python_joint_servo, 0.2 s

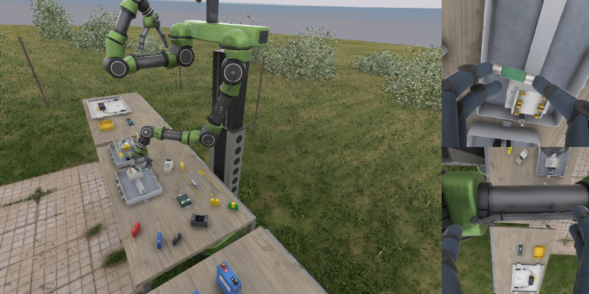R joints 5 79 132 3 108 -3, 241 -241 1634, 0 0 -100, 100 0 0, 126, tips 0 -75 146, 12 74 147, -12 74 147. L joints -45 11 85 -29 -67 -131, 473 -102 989, 0 0 -100, 100 -2 0, 39, tips 0 28 144, 12 -34 147, -12 -23 145. Torso joints 836. Base. Camera 814 943 1800, -58 -62 -54, -75 66 4
right.servo_j([0.084, 1.386, 2.308, 0.058, 1.893, -0.045])
right.gripper.move(0.126)
right.move_thumb(0.000, -0.075, 0.146)
right.move_index(0.012, 0.074, 0.147)
right.move_middle(-0.012, 0.074, 0.147)
left.servo_j([-0.788, 0.190, 1.480, -0.508, -1.173, -2.294])
left.gripper.move(0.039)
left.move_thumb(0.000, 0.028, 0.144)
left.move_index(0.012, -0.034, 0.147)
left.move_middle(-0.012, -0.023, 0.145)
torso.move(0.836)
base.move(0.000, 0.000, 0.000)

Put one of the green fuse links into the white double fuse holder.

right.servo_j([0.085, 1.387, 2.308, 0.058, 1.892, -0.046])
left.servo_j([-0.847, 0.377, 1.227, -0.561, -1.164, -2.159])
left.gripper.move(0.025)
left.move_thumb(0.000, 0.021, 0.142)
left.move_index(0.012, -0.020, 0.144)
